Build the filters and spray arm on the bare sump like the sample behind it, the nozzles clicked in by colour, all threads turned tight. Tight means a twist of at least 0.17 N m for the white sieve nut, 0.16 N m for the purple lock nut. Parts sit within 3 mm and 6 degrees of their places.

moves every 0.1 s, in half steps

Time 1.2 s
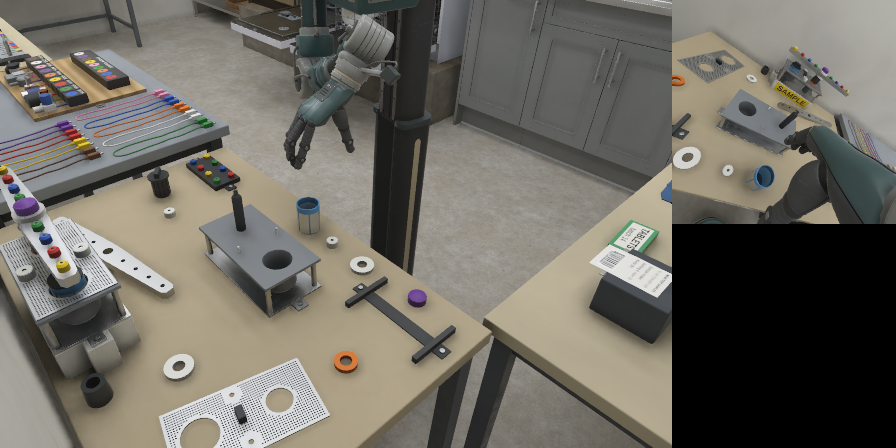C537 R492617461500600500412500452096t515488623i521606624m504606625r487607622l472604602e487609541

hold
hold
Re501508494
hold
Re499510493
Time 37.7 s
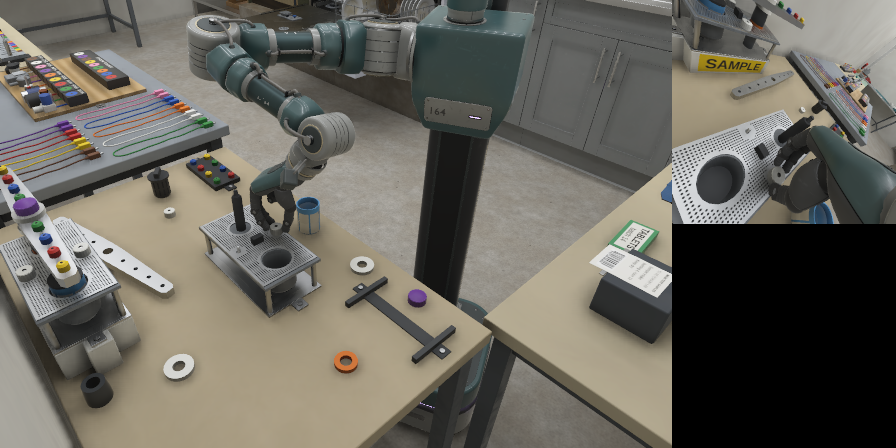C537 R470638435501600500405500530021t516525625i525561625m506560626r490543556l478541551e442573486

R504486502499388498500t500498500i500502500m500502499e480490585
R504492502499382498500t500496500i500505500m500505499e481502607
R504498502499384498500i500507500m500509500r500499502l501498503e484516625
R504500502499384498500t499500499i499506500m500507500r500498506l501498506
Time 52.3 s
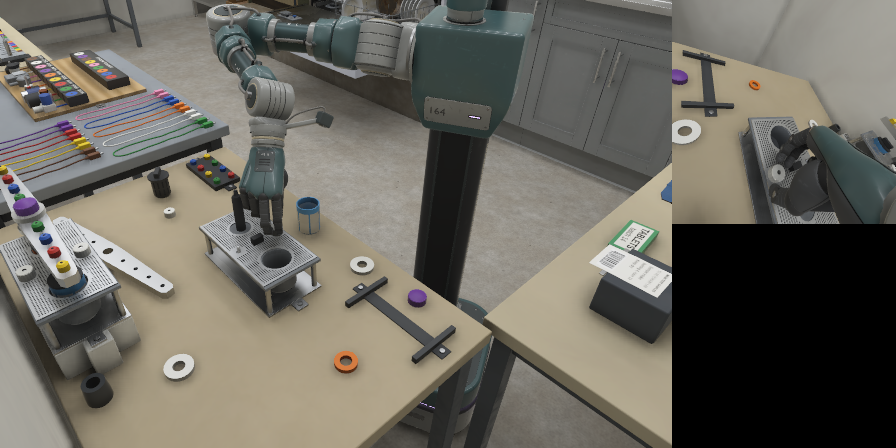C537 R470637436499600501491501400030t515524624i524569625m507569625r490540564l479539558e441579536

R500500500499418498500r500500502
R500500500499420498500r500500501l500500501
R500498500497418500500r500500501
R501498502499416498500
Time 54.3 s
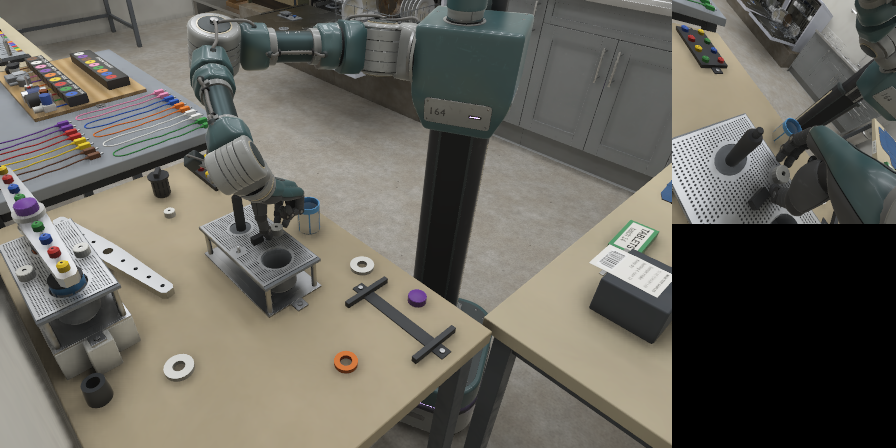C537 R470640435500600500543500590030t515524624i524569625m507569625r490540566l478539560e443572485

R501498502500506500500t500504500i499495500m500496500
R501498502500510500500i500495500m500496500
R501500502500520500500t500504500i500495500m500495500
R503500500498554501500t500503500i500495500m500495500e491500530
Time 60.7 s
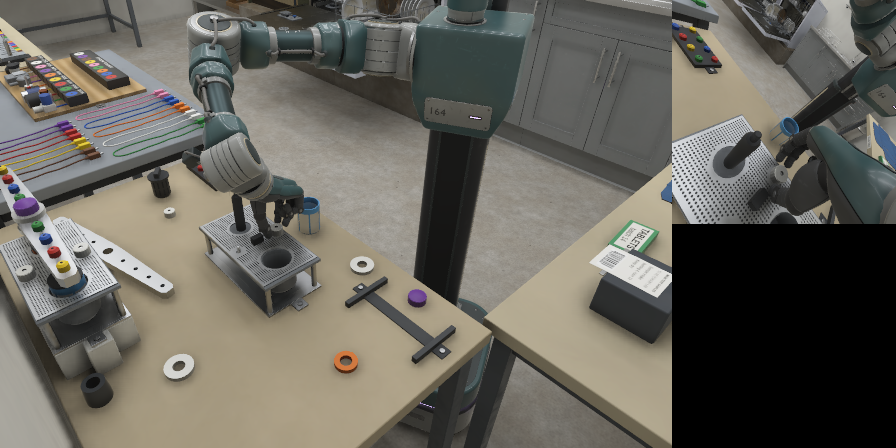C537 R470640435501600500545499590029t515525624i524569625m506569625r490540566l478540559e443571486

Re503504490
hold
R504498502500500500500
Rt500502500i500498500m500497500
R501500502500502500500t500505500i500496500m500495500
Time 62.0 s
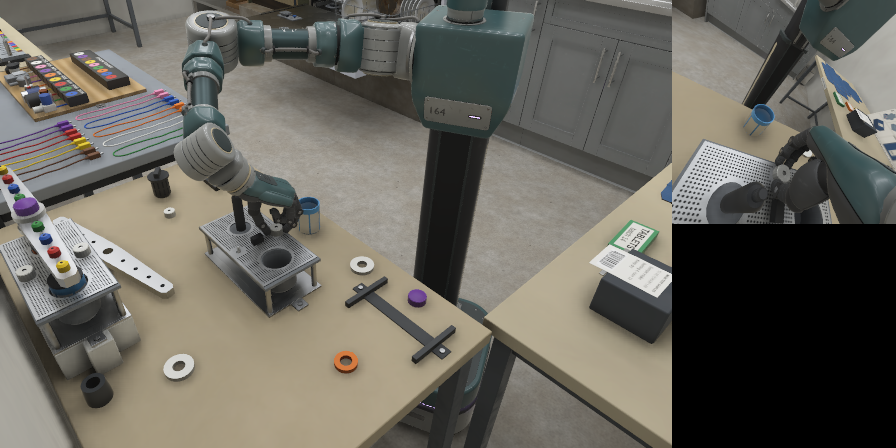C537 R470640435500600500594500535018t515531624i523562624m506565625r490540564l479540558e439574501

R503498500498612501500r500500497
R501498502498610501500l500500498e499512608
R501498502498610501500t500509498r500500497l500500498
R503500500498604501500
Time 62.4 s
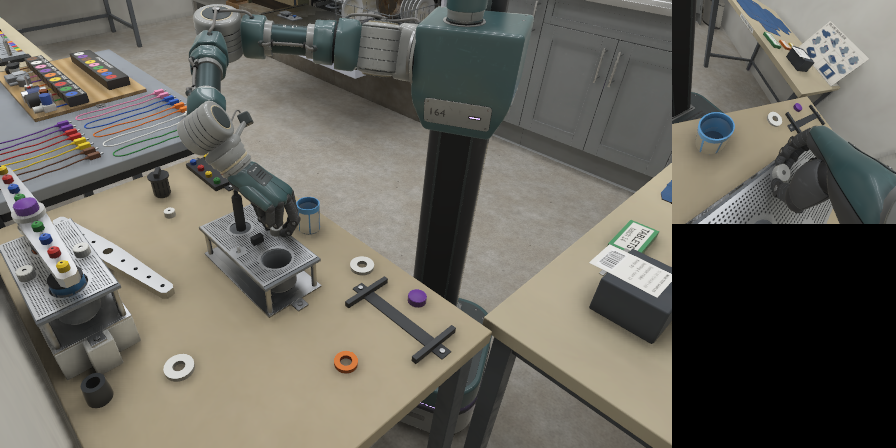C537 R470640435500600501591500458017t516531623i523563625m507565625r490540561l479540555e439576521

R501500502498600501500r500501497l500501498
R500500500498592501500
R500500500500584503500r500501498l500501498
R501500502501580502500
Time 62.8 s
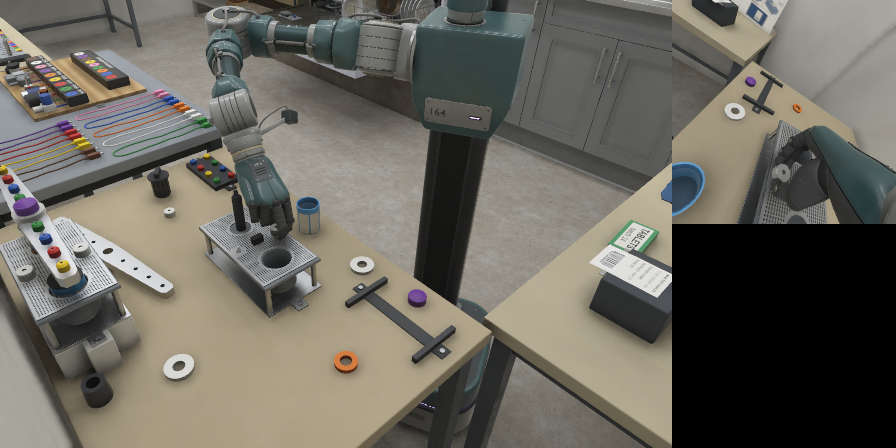C537 R470640435500600500545500411017t516531624i523563625m507565625r490541558l478541553e441580535

R501500502501580502500t499509497r499501498l500501498
R500500503501580504500
R500500503501580504500
R498500501501586504500t499508498r500502499
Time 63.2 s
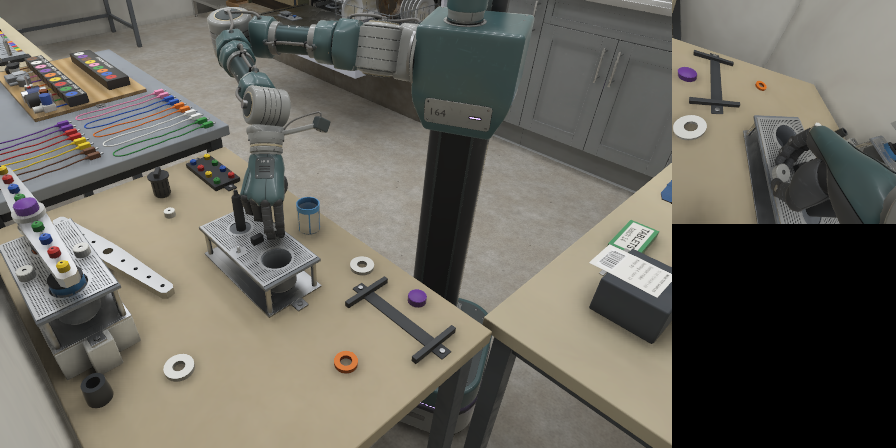C537 R470640435501600500490500400017t516532624i524563625m507565625r490542556l478542551e441581536

R498500501502590503500
R500500503502598503500
R498500504502606503500
R494502505502614503500t503509497i500497499m497491497
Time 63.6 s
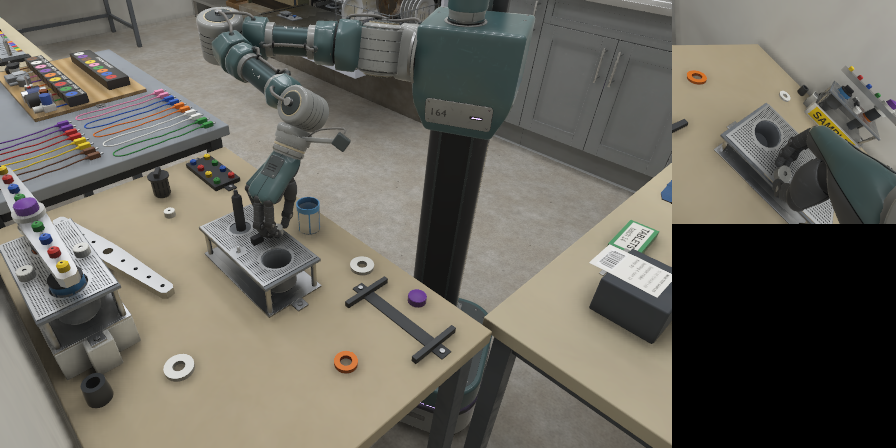C537 R472639434501600499431500428016t513532624i523560624m510566626r490543555l478542551e438577519

R491506507504616502500i500499500e502484368
R495508509506614501500i500499500m497491497e513486372
R498504507506614501500t497509498m498491497e522482383
R501502504505612503500t496510497m499494498e527462396
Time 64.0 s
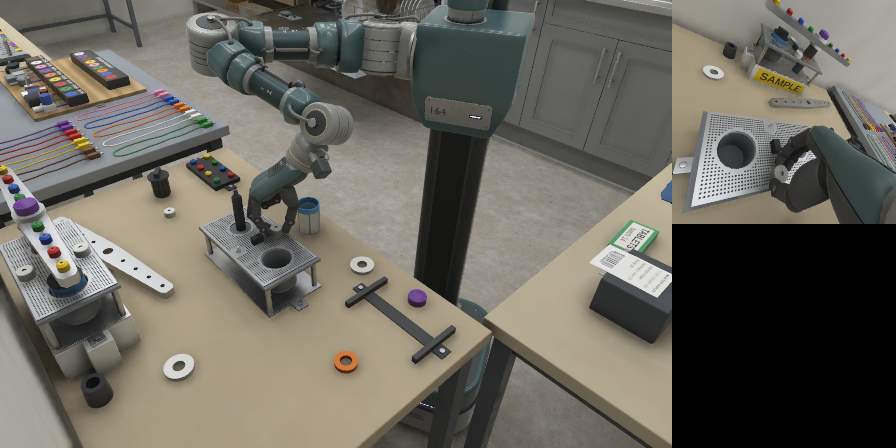C537 R470640434502600498400502500017t518530624i524562625m506563625r490543555l478542551e440574494

R501502504505610503500e534446411
R502500506504580502500e524458447
R502500506504538502500
R501500507503510500500
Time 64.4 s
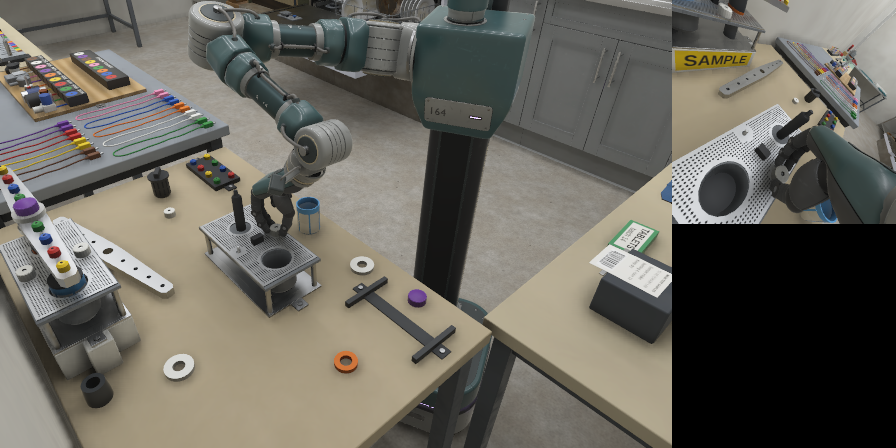C537 R470640434500600499415501553017t516530624i524561625m506563625r490543555l478542551e445566483

hold
Rm500495498
R502496506501490502500t499505499i500499500m500498499
R504490505501478502500t500499500i500501500m500501500
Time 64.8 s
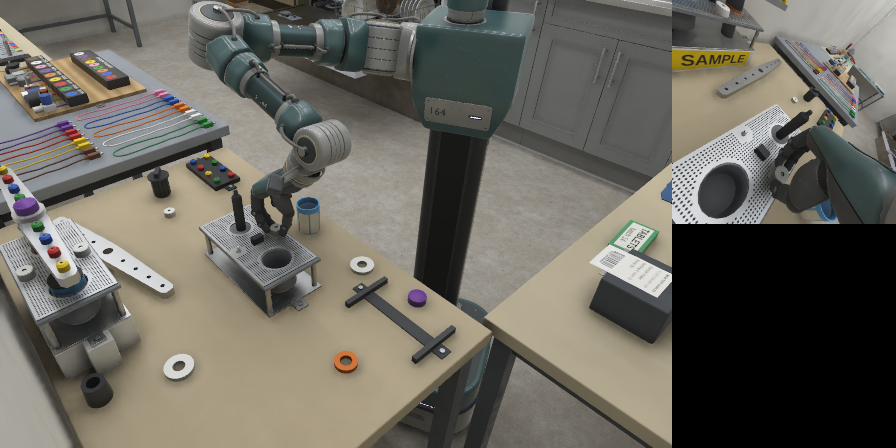C537 R470640434501600499415501552018t516529624i524561625m506563625r490543555l478542551e445566483

R504486505503448500500m500501500
R504482505503412500500t499499500i500502500m500502500e486486552
R504486505500388500500t499499500i500502500m500503500e481492579
R502494503500382500500t500497500i500504500m500505500r500499501l500500501e475502607
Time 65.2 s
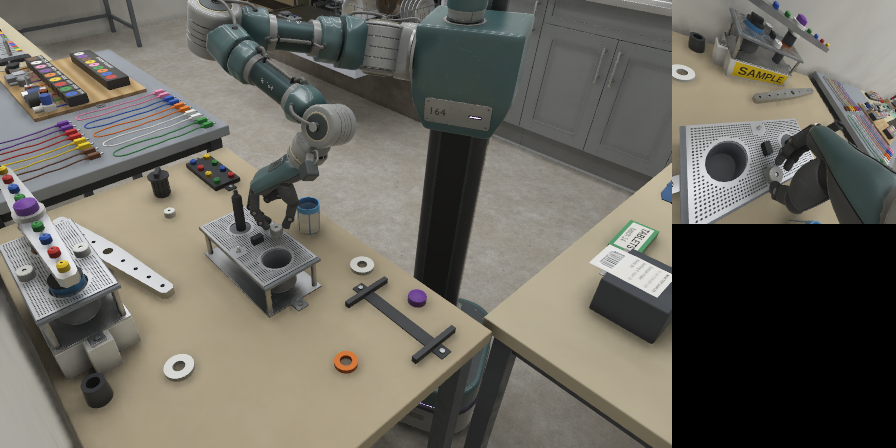C537 R470637435501600500400501501022t516527624i524563625m506565625r490543555l478542551e442564493

R504500502499382498500t499498500i500505500r500498504l501498503e475534630
R503500500499384498500t499498500l501497504
R503498500497388500500r500498506l500499503
R503498500497392500500r500500504l500499502
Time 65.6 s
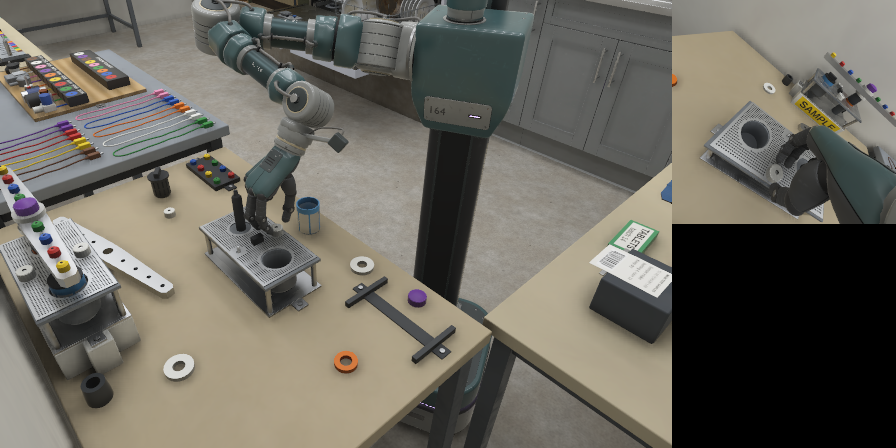C537 R470637435501600501425501434028t516525624i524568625m506569625r490541559l479540554e439572519

R503498500497400500500i500501500r500500503l500500502
R500498500497408500500r500500502
R500500500499414498500r500500502l500500502
R500500500499416498500r500500502
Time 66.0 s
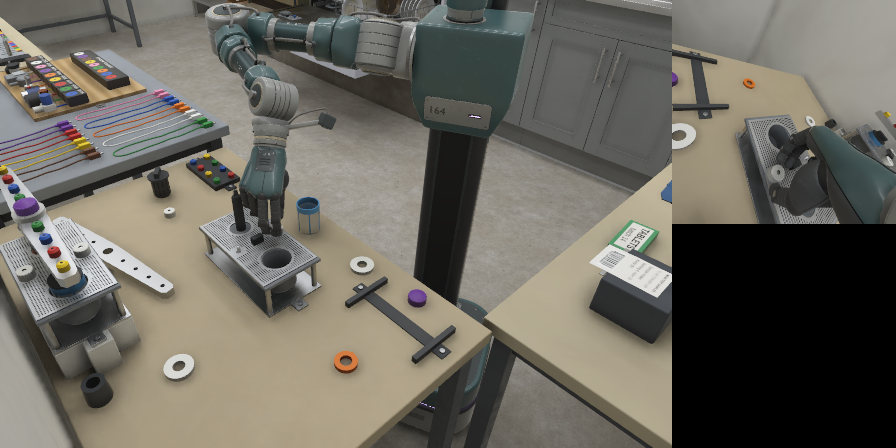C537 R470637436500600501492501400029t515525624i524569625m506569625r490541564l478540557e441579536

R500498500499418498500r500500502l500500502
R500498500499420498500
R500498500499418498500
R500498500497414500500l501500501
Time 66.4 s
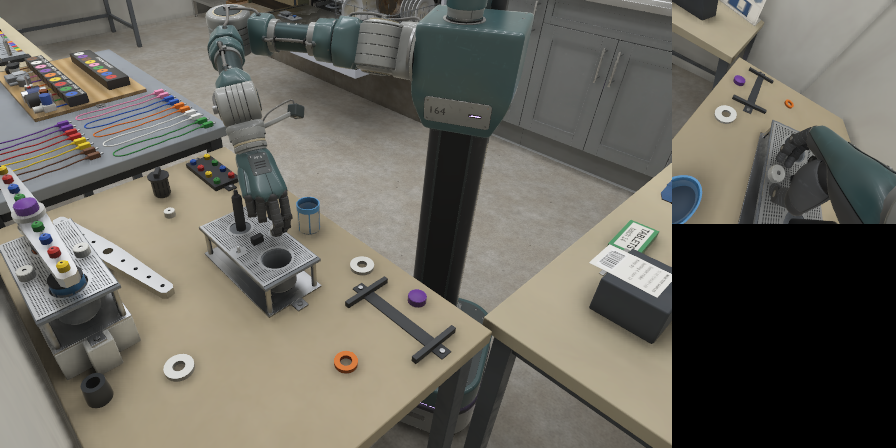C537 R470637436500600501548501412029t515525624i524569625m506569625r490541565l478540558e441579535

R503498500497410500500
R503500500499400498500
R503498500500390500500
R503498498500384500500
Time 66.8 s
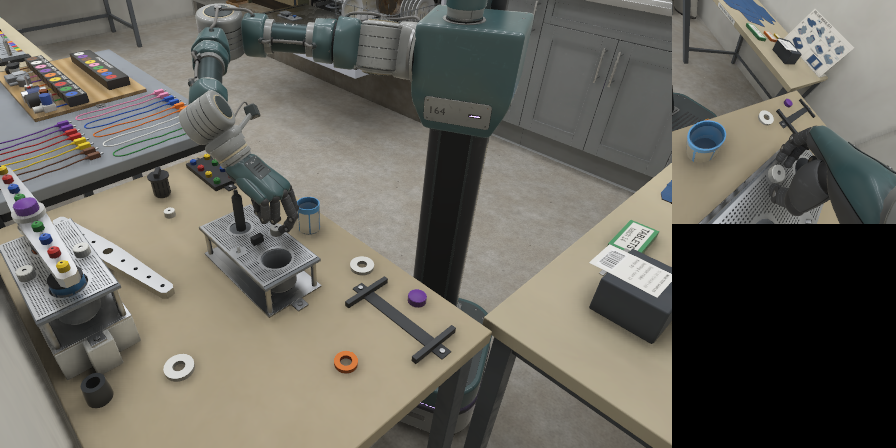C537 R469637435500600500593500464029t515525624i524569625m506569625r490541566l479540559e438576520

R504498499500382500500
R503500500502382499500
R501498502500382500500e513486398
R501498502500382500500e519476405
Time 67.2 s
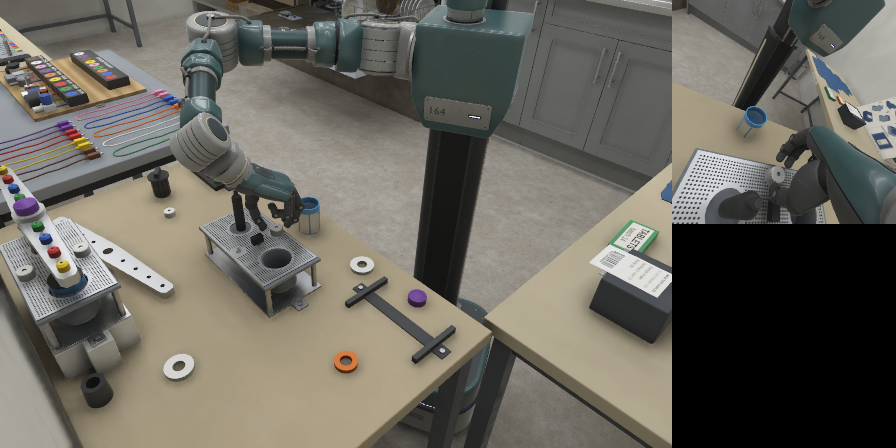C537 R470637435501600500589500545029t515525624i524569625m506569625r490541566l479540559e439574499

R503498500500384500500
R503500500501384502500e523486426
R501502502501388502500
R501512502500412500500
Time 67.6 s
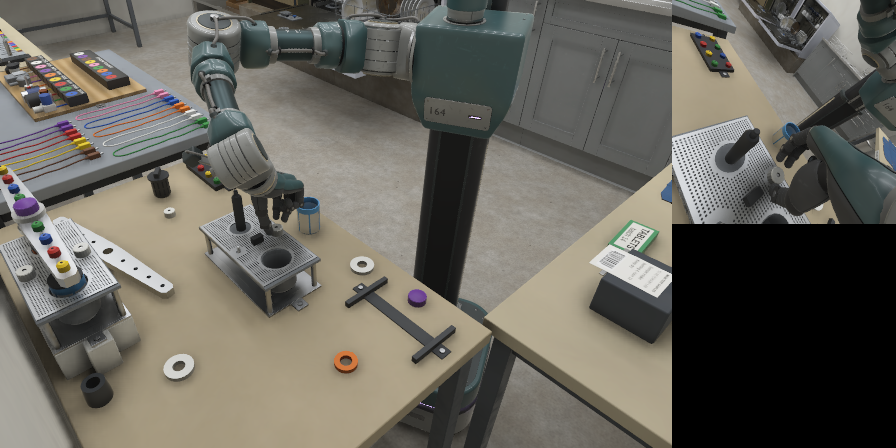C537 R470637435501600500527500596029t515525624i524569625m506569625r490541566l479540559e444570484

R502522503500442500500
R501518502498472501500
hold
R503500500
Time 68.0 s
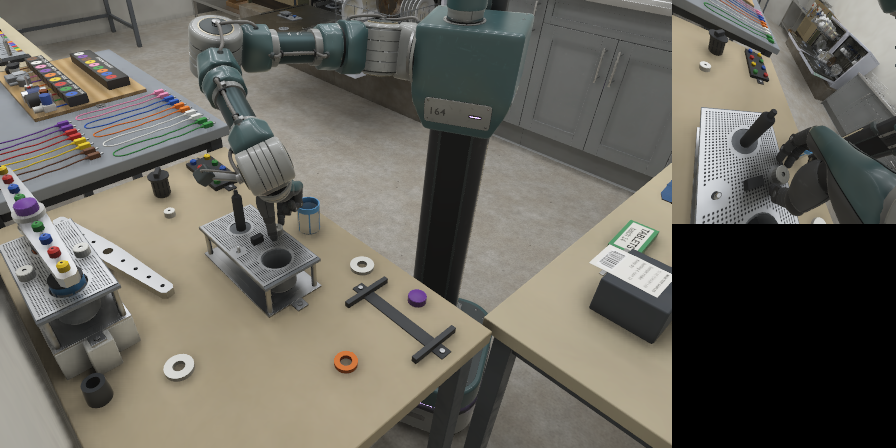C537 R470640435500600500501500600029t515525624i524569625m506569625r490541566l479540559e444572481

hold
Rt500502500i500499500m500498500
Rt500504500i500497500m500496500
R503500500500504500500e502494499
R503500500500510500500t500504500i500497500m500496500
R501500502501522502500t500504500i500497500m500496500
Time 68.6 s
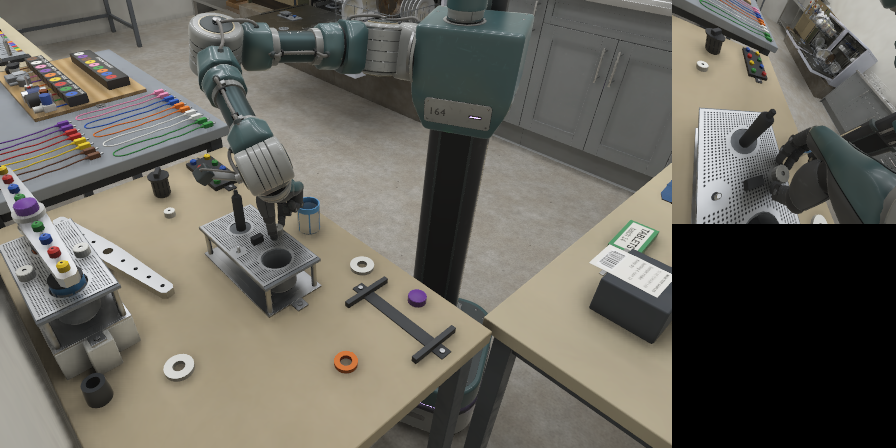C537 R470640435500600500504500600023t515528624i524566625m506565625r490541566l479540559e445571481

R502500503501554502500t500504500i500497500m500496500
R502500503500588500500t500499500i500497500m500501500e486510534
R500500503500606500500i500497501
R500500503500612500500t503512497i499497499m500494498r500500499
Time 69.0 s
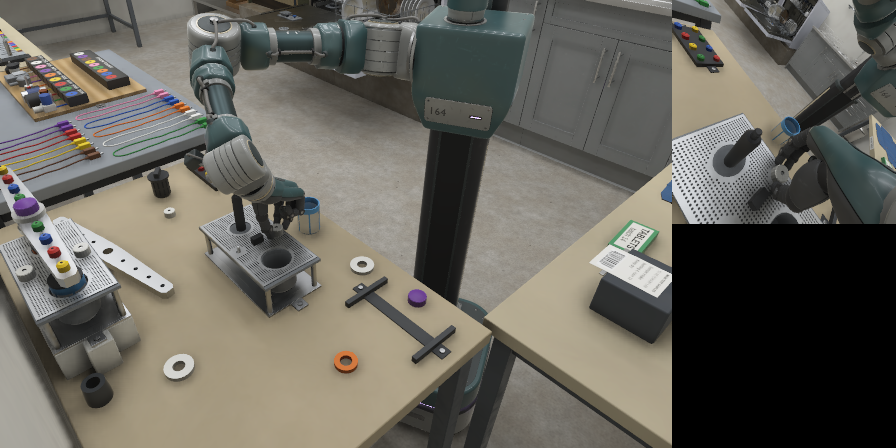C537 R470640435500600500554500584021t514528624i524563625m506565625r490541566l479540559e442572487

R501500502500612500500t503525492i498491497m500487495r500500497l500500498e480512577
R501500502500612500500t504533486i498486494m499482492
R502500503501612502500t504531487r500500497l501500497
R502500503498612501500m499482492r500500497e493508603
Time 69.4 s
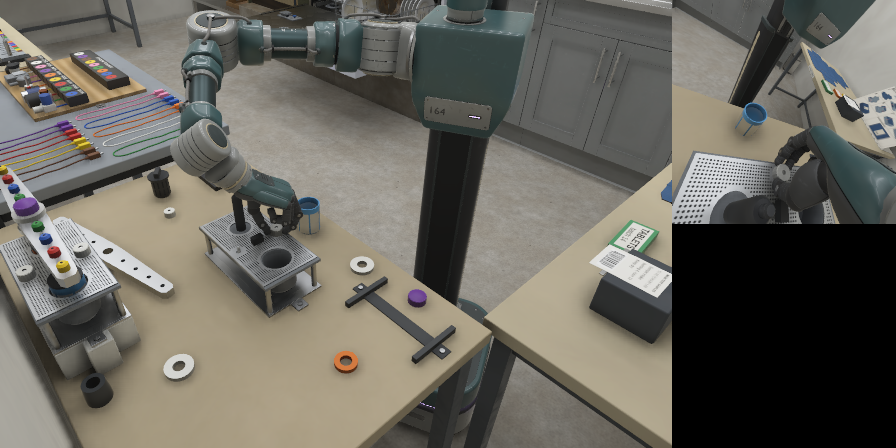C537 R469640435500600501598500520015t514533623i524561625m505564625r490541563l479540557e438575505

R504500502498610501500i497487495l501501498
R503500500498610501500r500500497l500500498
R503500500500606500500
R502500499500602500500t503528488r500501497l500500498
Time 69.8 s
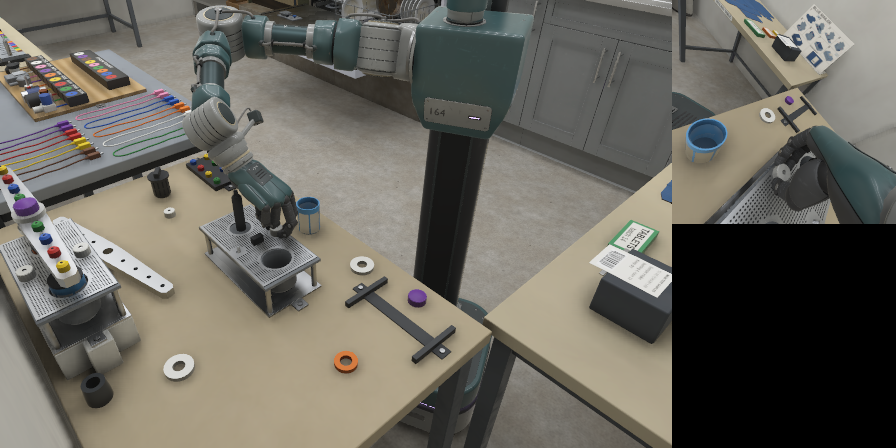C537 R470640436500600500584500445015t515533624i524561624m504564625r490541560l479540554e439578525

R502500499501594502500
R500500500500586503500t502527489i498488496m501483493r500501498l500501498
R500500500500582503500t502525490i498489496m501485494r499501498l500501498
R500500500501580502500t501525490
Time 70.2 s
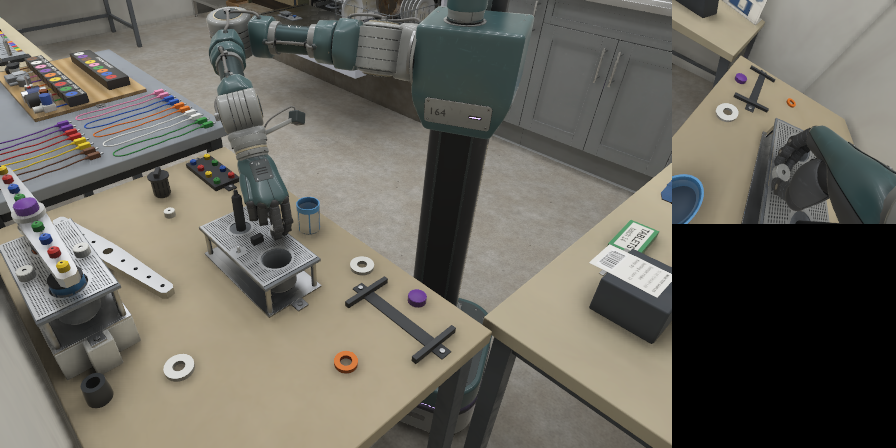C537 R470640435500600500535500406015t515533624i524561625m505564625r490542557l479541552e441581536

R501500502501580502500r499501499l500501499e503498508
R500500503501580502500t501524490r500501499
R498500501501584502500
R498500501502588503500
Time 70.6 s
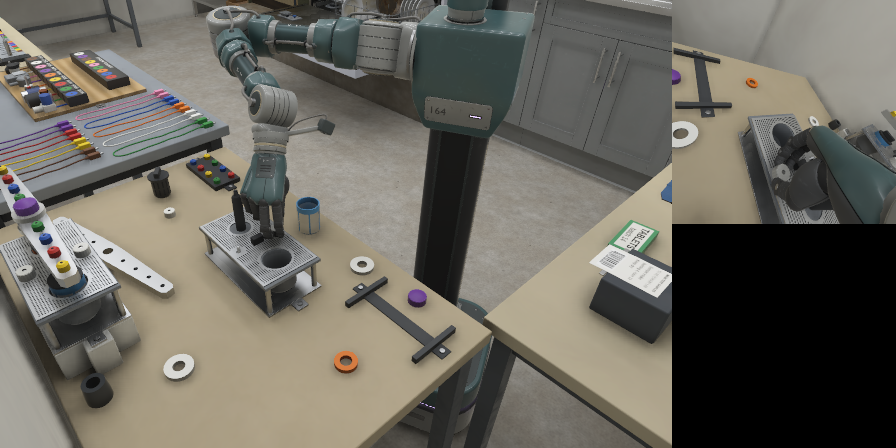C537 R470640435501600500479500402015t515533624i524562625m505564625r490543556l478542551e441580534

R498500501502596503500
R497502502502606503500t502523491i497490497m499485494e486472386
R494502505504614502500t506524491i498493497
R488504507506618501500t509523492i499498500e504474361
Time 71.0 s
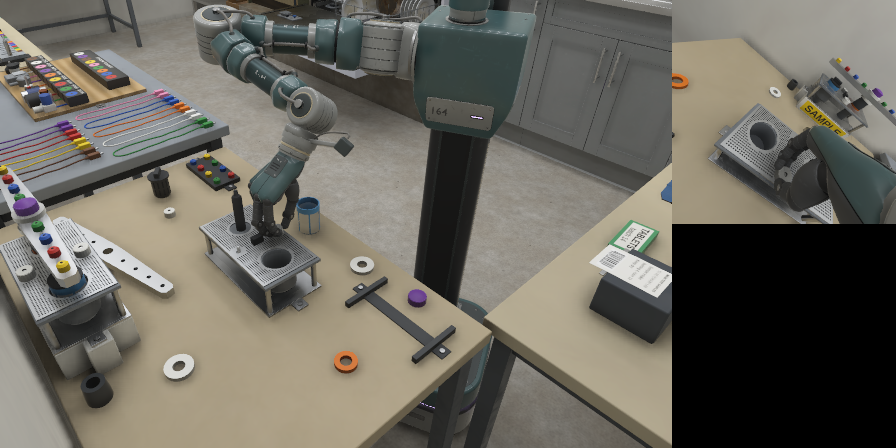C537 R472639434500600498421498439012t514534623i523557623m508566627r490543556l478542551e438575513

R490508510504618499500t503520493m498484493e513484369
R493508511506616501500t499519493e516494388
R499504511506584501500t493517493i499496498m500485493
Rt491516494i500497499m499487494
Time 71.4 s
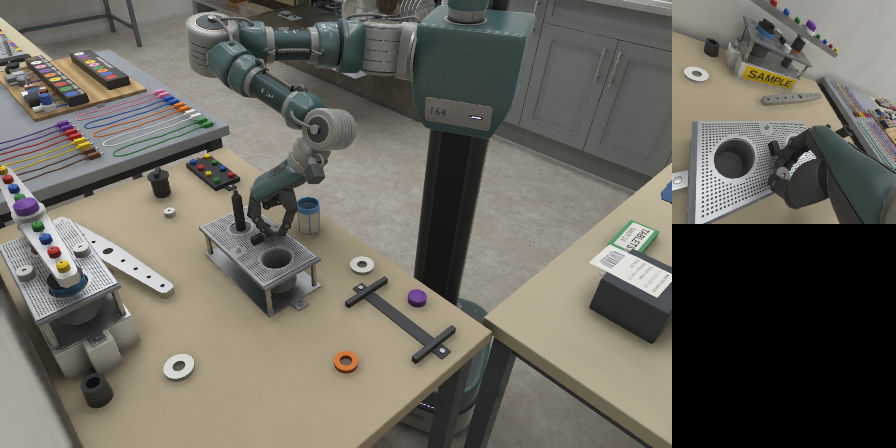C537 R470640433500600498400500508011t522534623i523558624m506563625r490543556l478542551e441573492

R503502513506510501500t490516494i500498499m499488494
Rt490518493m499487494
hold
Rt494516494m500488495
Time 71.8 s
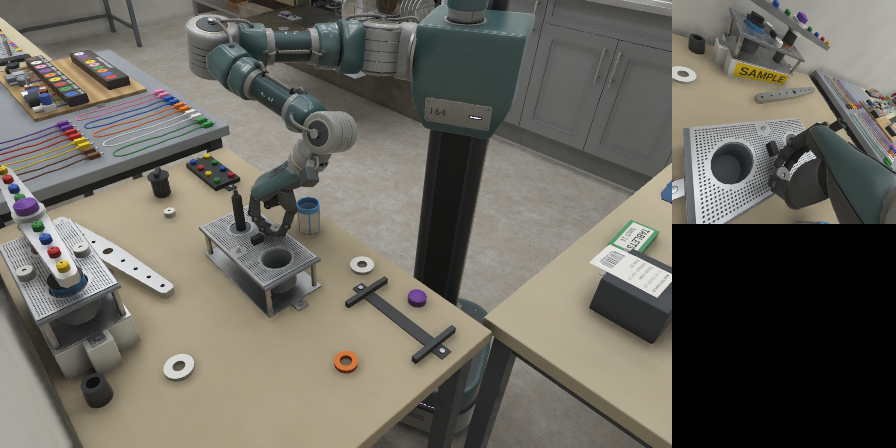C537 R470640434500600498401500513012t521534623i523558624m506563625r490543556l478542551e441573490

Rt495508498i500499500m500494498
Rt500499500i500501500m499500500
Rm500501500
Rt499498500i500502500m500502500
Rt497498500i500501500m500503500
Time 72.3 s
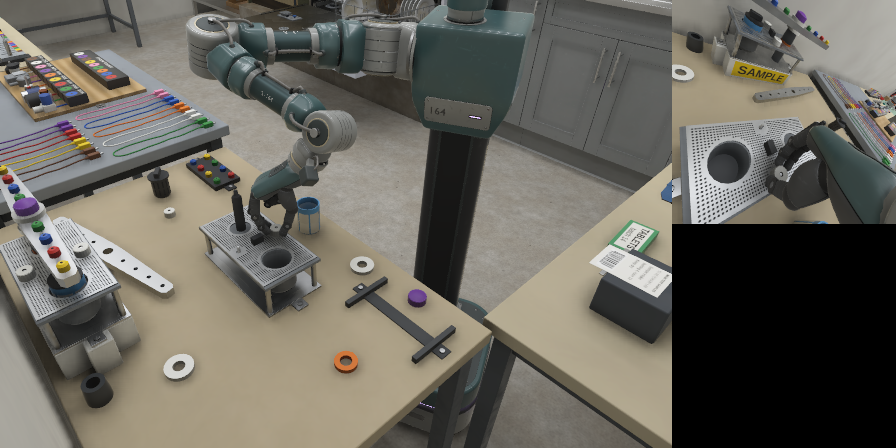C537 R470640435500600499401500513018t525530624i524562624m506564626r490543556l478542551e441573491

Rt496497500i500503500m500504500
Rt493495500i500506500m500504500r500500503l501498502
Rt492495500i499508501r500499504l500499503
Rt491496500i500505501r500498507l501498506
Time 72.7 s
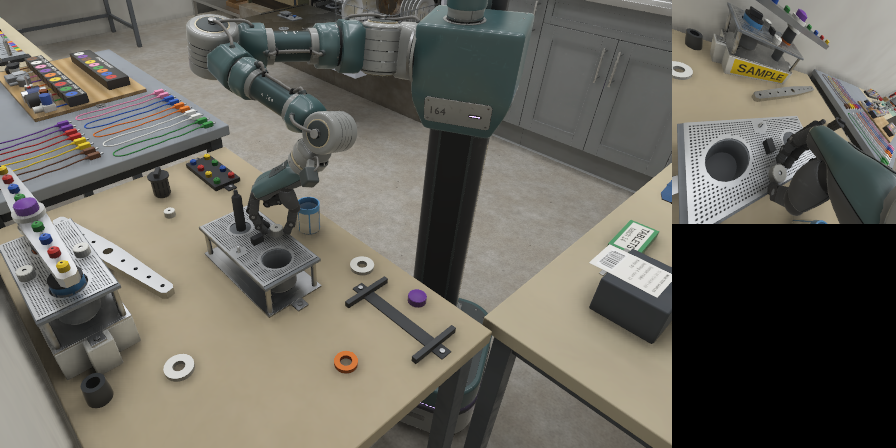C537 R470640435500600500401500513029t517525624i524569625m506569626r490542559l478540553e441574490

Rt496498501r500499504
R503494500500492500500t499500500r500501504l500500503
R503488500500480500500r500500502l500500502
R503484500499450498500t501501500r500500502l500500502
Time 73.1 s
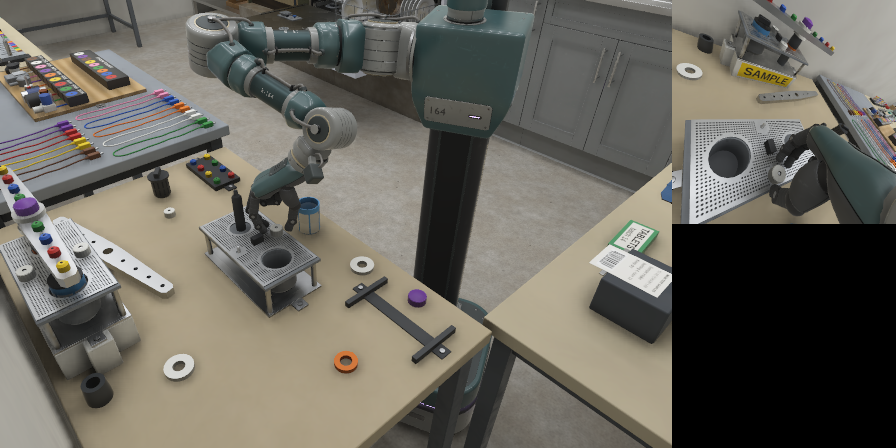C537 R470639435500600500400500506030t514524624i524569625m506569626r490542563l478540558e441573492

R502486503500416497500
R502488503499394498500r500499501e485504622
R502494503500386500500r500499501e492514637
R504498502499388498500
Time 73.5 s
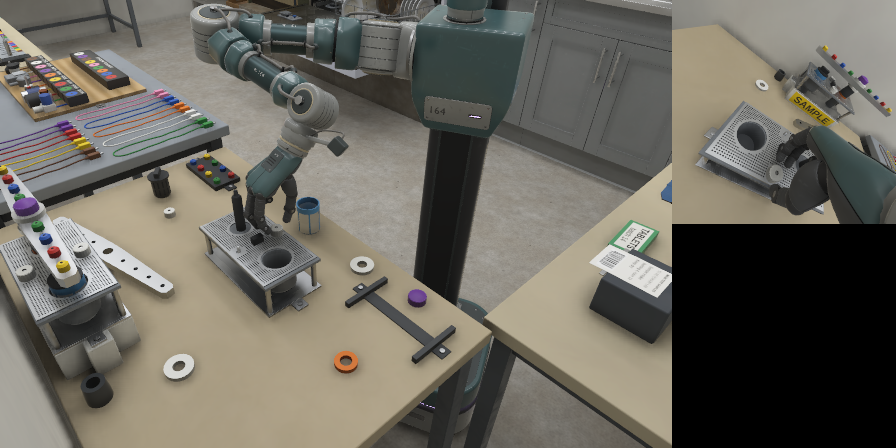C537 R470637435500600501425501434030t515524624i524569625m506569626r490540565l478539559e438574513

R503500500499392498500r500500501
R503498500497400500500r500500501
R501498502497408500500
R500498500498414497500
